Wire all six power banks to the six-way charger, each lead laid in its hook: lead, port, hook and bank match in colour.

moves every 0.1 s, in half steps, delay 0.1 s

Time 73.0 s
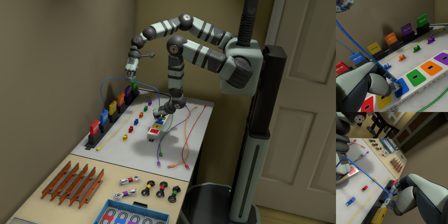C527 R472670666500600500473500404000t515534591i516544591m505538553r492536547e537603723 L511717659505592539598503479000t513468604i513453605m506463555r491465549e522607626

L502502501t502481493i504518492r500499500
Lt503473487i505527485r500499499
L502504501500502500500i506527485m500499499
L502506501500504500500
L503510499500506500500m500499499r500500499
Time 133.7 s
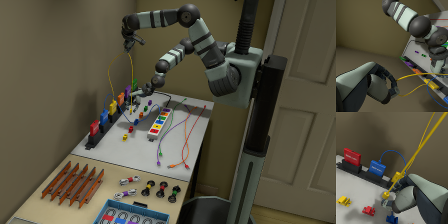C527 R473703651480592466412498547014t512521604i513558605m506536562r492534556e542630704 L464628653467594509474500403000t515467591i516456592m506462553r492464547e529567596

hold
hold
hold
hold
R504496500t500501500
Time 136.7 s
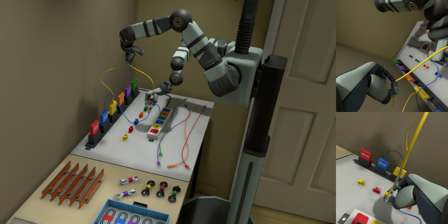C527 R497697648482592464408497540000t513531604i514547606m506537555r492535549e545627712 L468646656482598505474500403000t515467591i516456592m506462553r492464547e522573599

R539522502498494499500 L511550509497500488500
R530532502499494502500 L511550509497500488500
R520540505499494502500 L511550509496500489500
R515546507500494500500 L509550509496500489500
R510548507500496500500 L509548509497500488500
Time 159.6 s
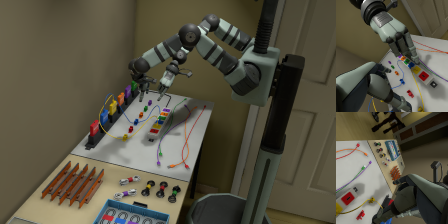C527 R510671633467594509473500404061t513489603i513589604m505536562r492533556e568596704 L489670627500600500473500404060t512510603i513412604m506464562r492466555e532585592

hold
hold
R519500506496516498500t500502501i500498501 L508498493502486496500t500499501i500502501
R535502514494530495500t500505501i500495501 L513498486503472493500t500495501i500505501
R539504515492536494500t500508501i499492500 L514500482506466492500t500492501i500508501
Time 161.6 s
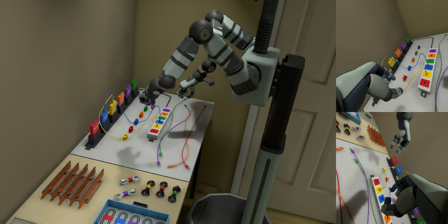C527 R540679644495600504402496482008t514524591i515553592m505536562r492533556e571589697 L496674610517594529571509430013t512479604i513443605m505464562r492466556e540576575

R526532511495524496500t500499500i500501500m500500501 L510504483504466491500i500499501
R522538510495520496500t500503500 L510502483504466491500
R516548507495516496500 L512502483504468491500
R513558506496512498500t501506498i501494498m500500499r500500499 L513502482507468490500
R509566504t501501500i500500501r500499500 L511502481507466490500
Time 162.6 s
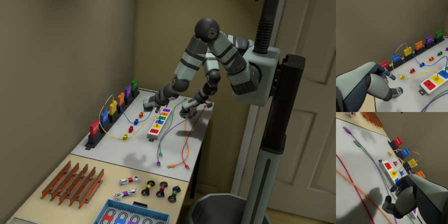C527 R546710647500600500400500504006t515526591i515553592m505536562r492533556e561612685 L500676602512589544597500474014t513479604i513442606m505464562r492466556e545573570

R504542502e493558515
R504518502 L504498500
hold
R503500499
hold
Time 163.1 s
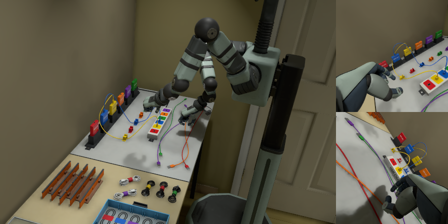C527 R546718647500600500400500504006t515526591i515553592m505536563r492533556e560624688 L500676602512589544597500474014t513479604i513442606m505464562r492466556e545573570

hold
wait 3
L501498503
R501498503
hold
hold
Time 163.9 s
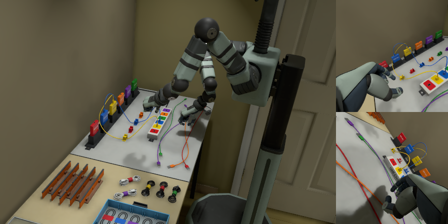C527 R546718647500600500400500504006t515526591i515553592m505536563r492533556e560624688 L499676602512589544597500474014t513479604i513442606m505464562r492466556e545573570

hold
R501516503e503524512
R499534506e499546526
R499540508e501544522
R499538508
R500534504
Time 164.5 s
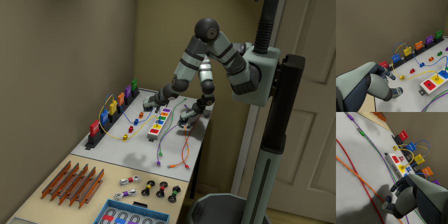C527 R545724648500600500400500504006t515526591i515553592m505536563r492533556e560631691 L499676602512589544597500474014t513479604i513442606m505464562r492466556e545573571

R502530501e505530509
R503524499e503532517
R504516502e506526516
R503508503 L504498502
R504502502
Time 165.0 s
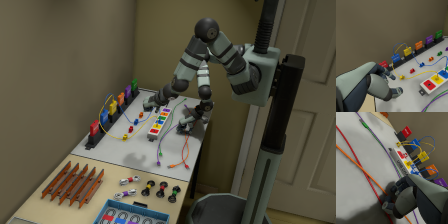C527 R545732648500600500400500504006t515526591i515553591m505536563r492533556e561639694 L499676602512589544597500474014t513479604i513442606m505464562r492466556e545573570

hold
hold
Rt500502500i500499501
Rt500505500i501496501
hold
Ri501495500
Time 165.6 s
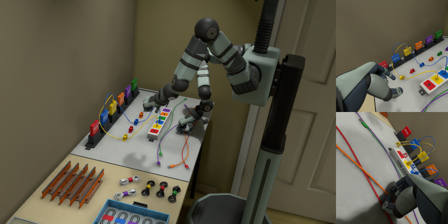C527 R544732648500600500400500504003t515528590i515551591m505536563r492533556e561639694 L500676602512589544597500474014t513479604i513442606m505464562r492466556e545573570

Rt500503500i500496500
Ri500496500
Rt500503500i500496500
Rt500503500i500496500
Rt500504500
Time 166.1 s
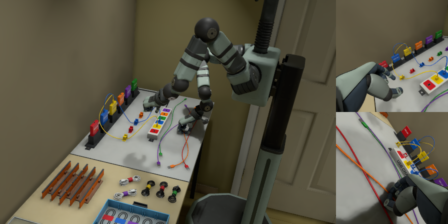C527 R545732648500600500400500504000t515532591i516545591m505536563r492533556e561639694 L500676602512589544597500474014t513479604i513442606m505464562r492466556e545573570

Rt500504500i501496500
Rt500500499i500499500
Rt500503498i500497498m500500499r500500499
Rt501506496i501494496m500500498r500500498
Rt501508496i502493496m500500497r500500497
Rm500500497
Rm500500497r500500498
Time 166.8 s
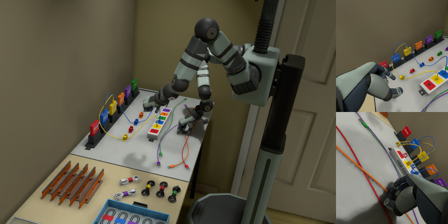C527 R545732649500600500400500504000t516533591i519544591m505536560r492534553e561639694 L500676602512589544597500474014t513479604i513442606m505464562r492466556e545573570

Ri497494497m500500497r500500498
Ri496495497r500500498
Rm500500497r500500498
Ri499493496r500500498
Rm500500497r500500498
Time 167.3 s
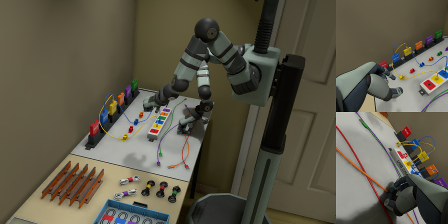C527 R545732648500600500400500504000t515533591i517544592m505536556r492534550e561639694 L500676602512589544597500474014t513479604i513442606m505464562r492466556e545573570

Rr500501498
R503492503m500501498
R503482503r500501499
R504464502m500501499r500501499
R503446499
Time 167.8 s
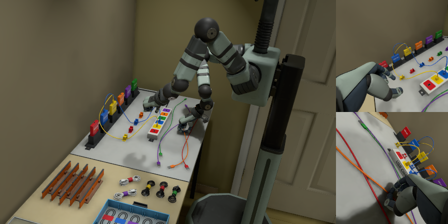C527 R545730649500600500400500504000t514533591i516544592m505537553r492535548e561638695 L499676602512589544597500474014t513479604i513442606m505464562r492466556e545573570

R503434499500498500500r500501499
R499426502502492501500
R494418504505482504500
R491412505506472505500e508408521
R489410504506468505500e517406532
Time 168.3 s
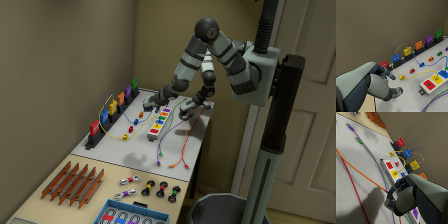C527 R543710649498600502400498494000t514533591i516544592m505538553r492536547e560624697 L499676602512589544597500474014t513479604i513442606m505464562r492466556e545573570

R489408504508466506500e524426550
R489406504508464506500e530436555
R488408503506464505500e536440556
R488408503506466505500e540448557
R489406504508466506500e543454556
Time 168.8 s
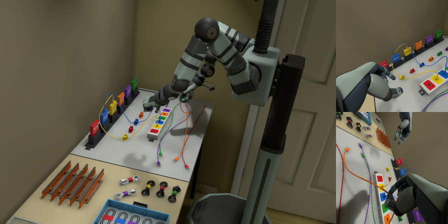C527 R539684650491599508408495462000t514533591i516544592m505538553r492536547e568602709 L500676602512589544597500474014t513479604i513442606m505464562r492466556e545573570

R489408504508464506500
R488408503506464505500
R487408505506466505500
R486412507508466506500
R484414506508466506500e533480528
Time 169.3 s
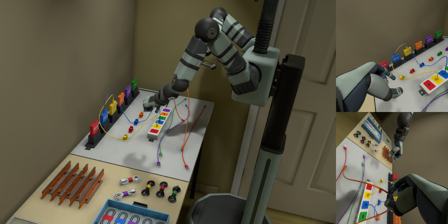C527 R535659651483598511425494434000t514533591i516544592m505538553r492536547e580590722 L500676602512589544597500474014t513479604i513442606m505464562r492466556e545573570

R484414506508466506500e528484521
R483414508508466506500
R482416507506466507500
R482416505506466507500
R483418508508468506500
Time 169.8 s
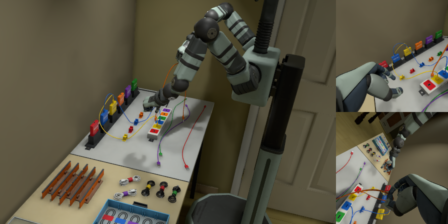C527 R529636652473596511451496413000t514533591i516544592m505538553r492536547e588584727 L499676602512589544597500474014t513479604i513442606m505464562r492466556e545573570

R483416508508468506500
R484422506506468505500
R492452503505480504500
hold
R504500502500500500500
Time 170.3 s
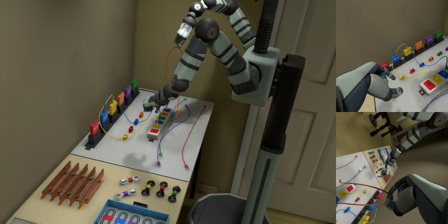C527 R525618653467594509473500404000t514533591i516544592m505538553r492536547e592577723 L500676602512589544597500474014t513479604i513442606m505464562r492466556e545573570

R503500503
hold
hold
hold
R504500500
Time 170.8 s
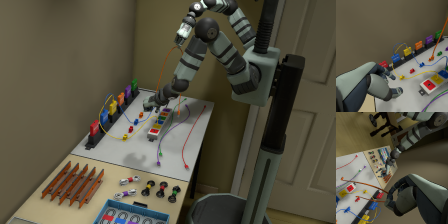C527 R525618654467594509473500404000t514533591i516544592m505538553r492536547e592577723 L500676602512589544597500474014t513479604i513442606m505464562r492466556e545573570

hold
R504500502
hold
hold
hold
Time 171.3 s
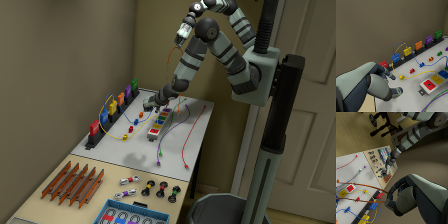C527 R525618654467594509473500404000t514533591i516544592m505538553r492536547e592577723 L500676602512589544597500474014t513479604i513442606m505464562r492466556e545573570

hold
hold
hold
hold
hold
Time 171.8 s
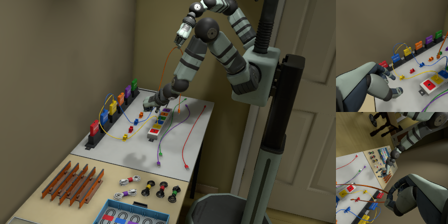C527 R525618654467594509473500404000t514533591i516544592m505538553r492536547e592577723 L500676602512589544597500474014t513479604i513442606m505464562r492466556e545573570

hold
hold
hold
hold
hold
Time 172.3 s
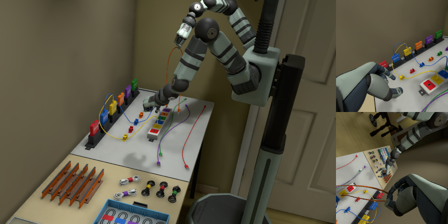C527 R525618654467594509473500404000t514533591i516544592m505538553r492536547e592577723 L500676602512589544597500474014t513479604i513442606m505464562r492466556e545573570

hold
B503496502
B511487509
B521475517
B529465524
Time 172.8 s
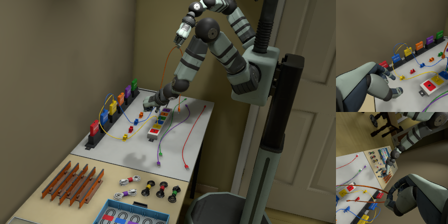C527 R524618655467594509475500403000t514533591i516544592m505538553r492536547e590577726 L499676603511589545597500476014t513479604i513442606m505464562r492466556e544573572

B534459527
B535459527
B531463525
L505500489500500500500 B524471520
B515482513
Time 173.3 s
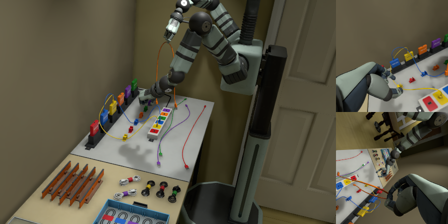C527 R511619674466594505484499401000t514533591i516544592m505538553r492536547e572577747 L492676619507589544599500485014t513479604i513442606m505464562r492466556e541573590

hold
L505498494
hold
hold
hold
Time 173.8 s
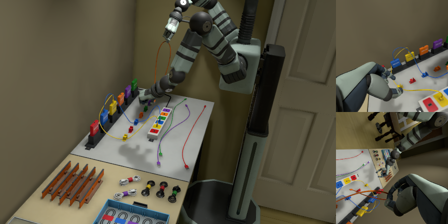C527 R511618672466594505486500401000t514533591i516544592m505538553r492536547e568577751 L493676618506589545599500487014t513479604i513442606m505464562r492466556e541573593

hold
hold
hold
hold
hold
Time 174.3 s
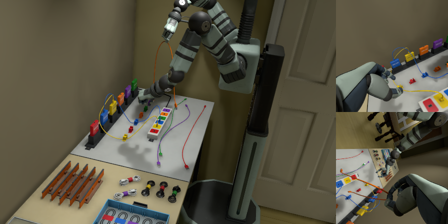C527 R510618674466594505486500401000t514533591i516544592m505538553r492536547e568577751 L492676619506589545599500486014t513479604i513442606m505464562r492466556e541573594

hold
hold
hold
R488500512500502500500
R476500520500504500500 L503498503
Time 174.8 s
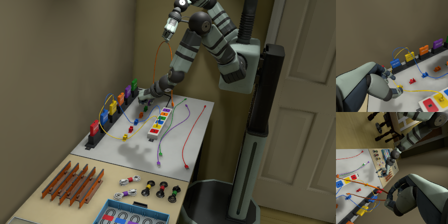C527 R510618674466594505486500401000t514533591i516544592m505538553r492536547e568577751 L492676619506589545599500486014t513479604i513442606m505464562r492466556e541573594

R470500522500506500500 L495502522500502500500
R470500524500506500500 L484506541
R469500525499506502500 L476510559500504500500
R469502525499506502500 L473510571500506500500
R470500524500506500500 L471512575499506502500
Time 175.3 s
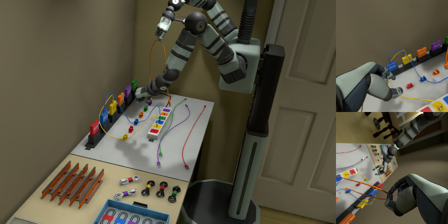C527 R501619680466594507480500402000t514533591i516544592m505538553r492536547e567578751 L487678629508589545599500484014t513479604i513442606m505464562r492466556e537574599

R470500522500506500500 L471512575499504502500
R470500522500506500500 L471512575500504500500
R470500522500506500500 L471510575500506500500
R470500522499506502500 L469510574500506500500
R473500521501504503500 L469512574499506502500
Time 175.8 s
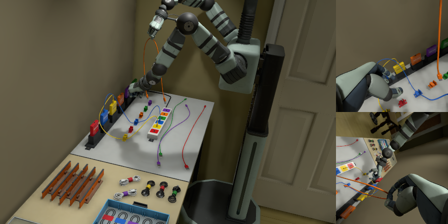C527 R492619686467594508475500403000t514533591i516544592m505538553r492536547e565579749 L479681649510589544598500479014t513479604i513442606m505464562r492466556e530579613

R485500515 L472512573
R498498505500502500500 L476510568500504500500
L484508554
L495506541
L503504532501502503500
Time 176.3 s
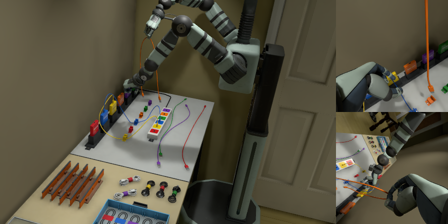C527 R488619689467594509473500404000t514533591i516544592m505538553r492536547e564579748 L472685667512589544597499475014t513479604i513442606m505464562r492466556e526585625

L506504525
L507504523500500500500
L508504521
L506502511
hold
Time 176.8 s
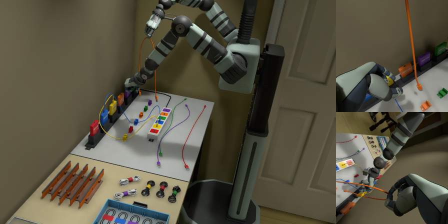C527 R488619689467594509473500404000t514533591i516544592m505538553r492536547e564579748 L473686674512589544597500475014t513479604i513442606m505464562r492466556e526586630

hold
L503498499
hold
hold
R503498499 L501498498
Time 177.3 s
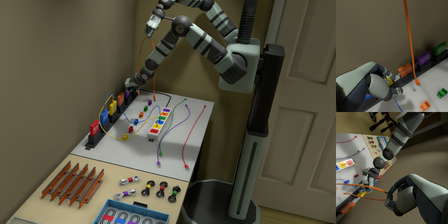C527 R488619688467594509473500404000t514533591i516544592m505538553r492536547e564579748 L473686674512589544597500475014t513479604i513442606m505464562r492466556e526586630

hold
hold
hold
hold
hold
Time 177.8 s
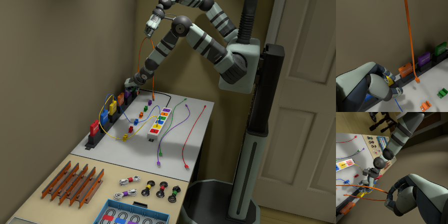C527 R488619688467594509473500404000t514533591i516544592m505538553r492536547e564579748 L473686674512589544597500474014t513479604i513442606m505464562r492466556e526586630

hold
hold
R503500499
hold
hold
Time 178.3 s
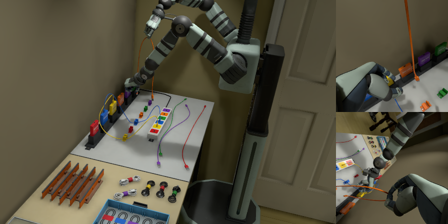C527 R488619688467594509473500404000t514533591i516544592m505538553r492536547e564579748 L473686674512589544597500475014t513479604i513442606m505464562r492466556e526586630

hold
hold
hold
hold
hold
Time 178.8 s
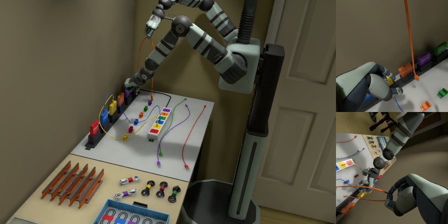C527 R488619688467594509473500404000t514533591i516544592m505538553r492536547e564579748 L473686674512589544597500475014t513479604i513442606m505464562r492466556e526586630

hold
L502498501500502500500
L500502509503514497500
L501508518507524494500
L499510522509530495500
L499510522509532495500
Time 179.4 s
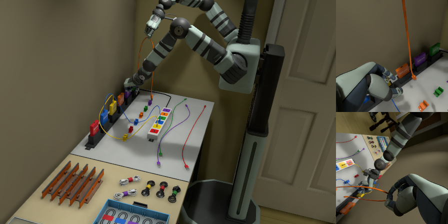C527 R488619688467594509473500404000t514533591i516544592m505538553r492536547e564579748 L473687676518588544594498465014t513479604i513442606m505464562r492466556e524589628

L499508522507532494500
L501508522507530494500
L504508521507528494500
L504508520507524494500
L509508519506516496500
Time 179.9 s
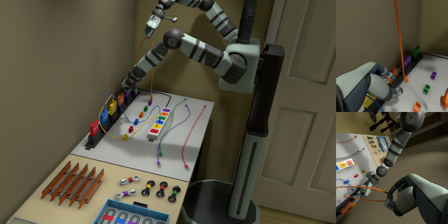C527 R488619688467594509473500404000t514533591i516544592m505538553r492536547e564579748 L473690682535583542579497439014t513479604i513442606m505464562r492466556e518601625

L513510519503510499500
L515508520
L516508518
L513504510
L507502503
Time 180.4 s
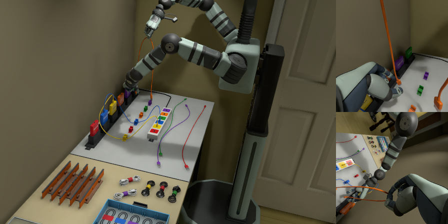C527 R488619688467594509473500404000t514533591i516544592m505538553r492536547e564579748 L476692687541582541574497432014t513479604i513442606m505464562r492466556e516606627

hold
hold
hold
hold
L501498503t500497500i500505500m501500500
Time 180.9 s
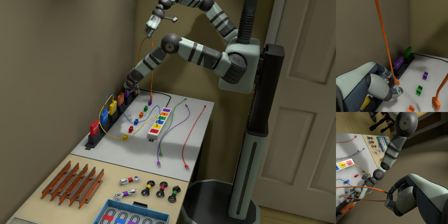C527 R488619688467594509473500404000t514533591i516544592m505538553r492536547e564579748 L476693688541582541574497433014t513479604i513442606m505464562r492466556e517606628

L499496506t500495500i500506500
Lt500495500i500507500
Lt500496500i501507500
Lt500496500i501507500
Lt500496500i501507499
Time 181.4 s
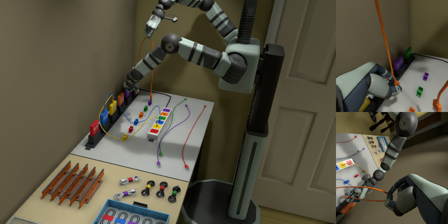C527 R488619688467594509473500404000t514533591i516544592m505538553r492536547e564579748 L476693688541582541574497433005t513474604i513449606m506464562r492466556e517606628

Lt500496500i501507499
Lt500496500
Lt500497499i500503499r500500499
Lt501493497i501507497m500500498r500500498
Lm500500497r500500497
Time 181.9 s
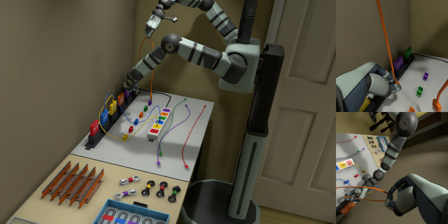C527 R488619688467594509473500404000t514533591i516544592m505538553r492536547e564579748 L476693688541582541574497433000t513471605i514456606m506464562r492466556e517606628

Lt500492498i501508498
Lm500500497r500500498
Lm500500497r500500498
Lt501493498r500500498
Lm500500497r500500498
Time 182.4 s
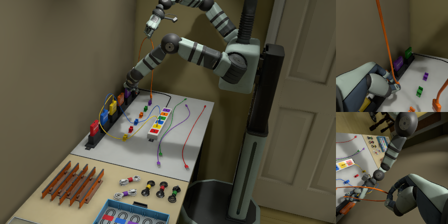C527 R488619688467594509473500404000t514533591i516544592m505538553r492536547e564579748 L476693688541582541574497433000t512470604i514456606m506463558r492466552e517606628

R501500503 L500500500500498500500
R495510511 L488500501497486501500r500499498
R489520519 L474500504496474505500
R486524527 L471498507496470505500m500499499
R486524527e486522511 L469498506494470504500
